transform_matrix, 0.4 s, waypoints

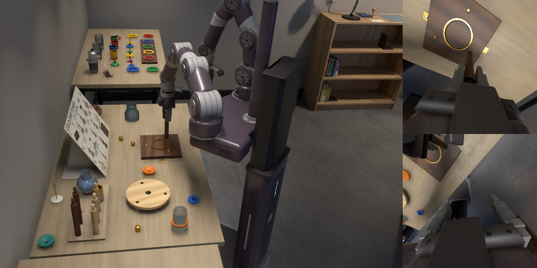R 289 -212 292, 0 0 -100, 5 -100 0, 94. L 446 -123 141, 0 1 -100, 84 -55 0, 29. Base. Camera -521 1299 1103, 40 -75 -52, -86 -50 6
right matrix: 0.999 0.051 -0.002 0.289 0.051 -0.999 0.000 -0.212 -0.002 -0.001 -1.000 0.292; gripper: 0.094
left matrix: 0.548 0.837 0.003 0.446 0.837 -0.548 0.009 -0.123 0.009 -0.003 -1.000 0.141; gripper: 0.029
base: 0.000 0.000 0.000

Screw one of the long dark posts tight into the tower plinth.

right matrix: 0.999 0.051 -0.002 0.289 0.051 -0.999 0.000 -0.212 -0.002 0.000 -1.000 0.292
left matrix: 0.548 0.836 0.002 0.447 0.836 -0.548 0.001 -0.123 0.002 0.001 -1.000 0.141; gripper: 0.003
